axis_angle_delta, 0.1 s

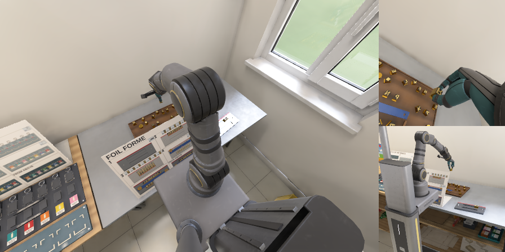R 512 -43 229, -2 1 -100, 95 -31 -3, 5, tips 13 28 105, 13 53 106, 5 37 57. Base. Head -34 58. Camera -3 120 766, 44 -30 -84, -57 -82 0

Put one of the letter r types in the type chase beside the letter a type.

position: -2.6 -7.5 2.9; rotation: 0.02 0.03 -1.00 24.1; gripper: 0.0; thumb: 0.0 0.6 -0.2; index: 0.0 -0.5 -0.2; middle: 0.0 0.0 0.1
